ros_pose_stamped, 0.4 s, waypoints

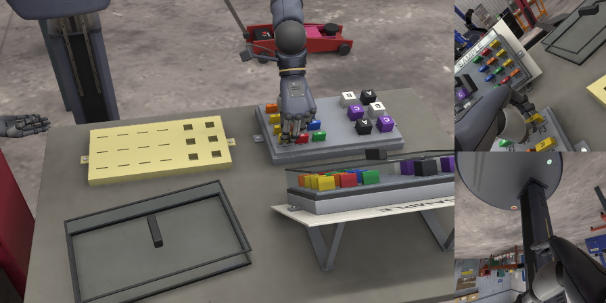R 60 -171 684, 5 98 20, -58 19 -80, 96, tips 15 -12 123, 21 106 124, 4 106 125, -13 107 122, -28 104 102. L 582 445 933, 2 -3 -100, -99 13 -3, 4, tips 15 -37 124, 23 -56 125, 6 -56 125, -10 -43 56, -22 -42 51. Base. Camera 1305 79 1666, -68 21 -70, 29 96 0
right_pose: {position: {x: 0.0599, y: -0.1712, z: 0.6835}, orientation: {x: -0.597, y: 0.209, z: 0.219, w: 0.743}}
right_gripper: {position: 0.0960}
right_thumb: {thumb_x: 0.0150, thumb_y: -0.0120, thumb_z: 0.1231}
right_index: {index_x: 0.0211, index_y: 0.1057, index_z: 0.1242}
right_middle: {middle_x: 0.0040, middle_y: 0.1063, middle_z: 0.1253}
right_ring: {ring_x: -0.0125, ring_y: 0.1067, ring_z: 0.1216}
right_little: {little_x: -0.0281, little_y: 0.1044, little_z: 0.1022}
left_pose: {position: {x: 0.5821, y: 0.4447, z: 0.9331}, orientation: {x: 0.661, y: -0.751, z: 0.019, w: 0.001}}
left_gripper: {position: 0.0041}
left_thumb: {thumb_x: 0.0148, thumb_y: -0.0365, thumb_z: 0.1236}
left_index: {index_x: 0.0230, index_y: -0.0556, index_z: 0.1251}
left_middle: {middle_x: 0.0058, middle_y: -0.0556, middle_z: 0.1250}
left_ring: {ring_x: -0.0099, ring_y: -0.0432, ring_z: 0.0557}
left_little: {little_x: -0.0218, little_y: -0.0420, little_z: 0.0507}
base: {forward: 0.0000, left: 0.0000, turn_left: 0.000}

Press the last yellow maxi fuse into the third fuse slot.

right_pose: {position: {x: 0.0598, y: -0.1712, z: 0.6835}, orientation: {x: -0.597, y: 0.209, z: 0.219, w: 0.743}}
left_pose: {position: {x: 0.5815, y: 0.4444, z: 0.9138}, orientation: {x: 0.660, y: -0.751, z: 0.019, w: 0.003}}
left_gripper: {position: 0.0000}
left_thumb: {thumb_x: 0.0168, thumb_y: -0.0576, thumb_z: 0.1155}
left_index: {index_x: 0.0209, index_y: -0.0444, index_z: 0.1201}
left_middle: {middle_x: 0.0055, middle_y: -0.0456, middle_z: 0.1201}
left_ring: {ring_x: -0.0100, ring_y: -0.0435, ring_z: 0.0555}
left_little: {little_x: -0.0211, little_y: -0.0411, little_z: 0.0514}
